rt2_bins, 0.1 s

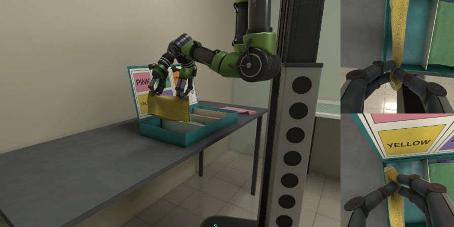R 484 -106 228, 29 -16 -94, -44 -90 1, 0, tips 0 -8 141, 12 7 144, -12 7 144. L 323 -27 228, 15 -5 -99, -43 -90 -2, 0, tips 0 3 141, 12 -11 145, -12 -15 144. Base. Camera 154 1011 399, 21 -95 -23, -98 -22 0

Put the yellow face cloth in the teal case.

0 130 127 120 127 127 128 255 128 128 128 128 128 128 128 128 128 130 127 119 128 128 127 255 128 128 128 128 128 128 128 128 128 128 128 128
